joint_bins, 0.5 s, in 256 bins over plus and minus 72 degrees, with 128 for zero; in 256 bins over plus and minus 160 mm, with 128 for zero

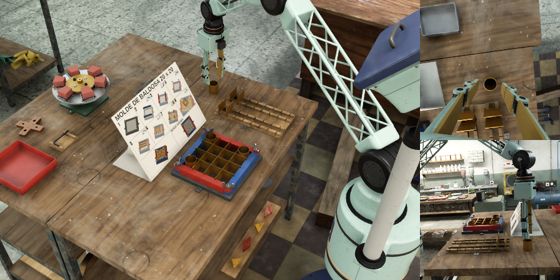R joints 25 55 69 0 55 -10, 914 -406 95, 0 0 -100, -26 -97 0, 70. Torso joints 166. Base. Camera -55 1171 1403, 39 -62 -68, -85 -53 0

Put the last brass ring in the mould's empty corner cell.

128 130 129 128 125 128 101 128 128 128 128
